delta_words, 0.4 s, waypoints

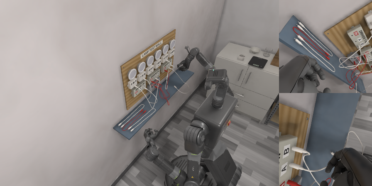R 304 1054 1462, -86 41 -30, 31 89 34, 9, tips 18 30 106, 18 64 108, 6 44 74, -10 41 66, -21 40 59. L 50 1139 837, 58 6 81, 78 -32 -54, 9, tips 18 -30 106, 17 -65 108, 6 -43 74, -10 -40 66, -21 -39 60. Base. Camera 2149, -3 68 73, 100 5 0

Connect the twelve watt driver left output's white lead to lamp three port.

R right 20 down 20 near 58 tipaway 20 cw 3 tipright 19 open 1t500500500i500501500m500500500r500500500l500500500 L near 1 tipaway 0 open 1t500501500i500500499m500500500r500500500l500500500 B500500500
